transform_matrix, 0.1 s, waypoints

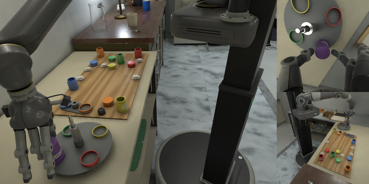R 294 660 102, 0 0 -100, -71 70 0, 55, tips 0 -41 175, 30 112 167, 0 38 178, -30 107 170. Base. Camera -182 800 533, 52 -64 -56, -81 -58 -8
matrix: -0.702 -0.712 -0.002 0.294 -0.712 0.702 0.005 0.660 -0.002 0.004 -1.000 0.102; gripper: 0.055; thumb: 0.000 -0.041 0.175; index: 0.030 0.112 0.167; middle: 0.000 0.038 0.178; ring: -0.030 0.107 0.170
base: 0.000 0.000 0.000

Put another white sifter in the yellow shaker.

matrix: -0.703 -0.711 -0.005 0.294 -0.711 0.703 0.006 0.660 0.000 0.008 -1.000 0.142; gripper: 0.057; thumb: 0.000 -0.042 0.176; index: 0.030 0.124 0.157; middle: 0.000 0.039 0.178; ring: -0.030 0.123 0.158
